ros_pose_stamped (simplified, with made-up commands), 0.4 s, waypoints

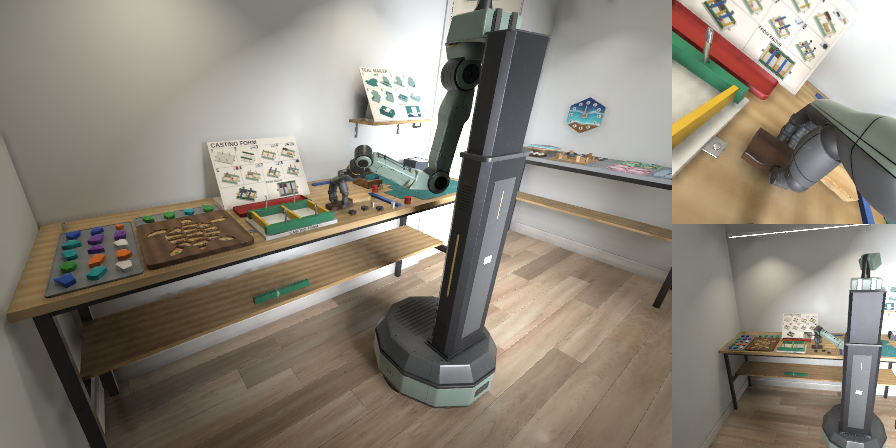R 328 377 22, 4 0 -100, 100 2 4, 42, tips 20 25 149, 30 85 150, 8 86 149, -13 48 79. Base. Camera -779 1112 488, 77 -50 -39, -54 -84 1
pose: {position: {x: 0.3280, y: 0.3773, z: 0.0217}, orientation: {x: 0.698, y: 0.716, z: 0.014, w: 0.014}}
gripper: {position: 0.0420}
thumb: {thumb_x: 0.0196, thumb_y: 0.0245, thumb_z: 0.1486}
index: {index_x: 0.0304, index_y: 0.0852, index_z: 0.1499}
middle: {middle_x: 0.0083, middle_y: 0.0860, middle_z: 0.1494}
ring: {ring_x: -0.0130, ring_y: 0.0483, ring_z: 0.0792}
base: {forward: 0.0000, left: 0.0000, turn_left: 0.000}

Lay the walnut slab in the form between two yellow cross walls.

pose: {position: {x: 0.3273, y: 0.3835, z: 0.0500}, orientation: {x: 0.698, y: 0.716, z: 0.014, w: 0.014}}
gripper: {position: 0.0240}
thumb: {thumb_x: 0.0216, thumb_y: 0.0515, thumb_z: 0.1420}
index: {index_x: 0.0293, index_y: 0.0729, index_z: 0.1473}
middle: {middle_x: 0.0073, middle_y: 0.0755, middle_z: 0.1461}
ring: {ring_x: -0.0130, ring_y: 0.0483, ring_z: 0.0756}
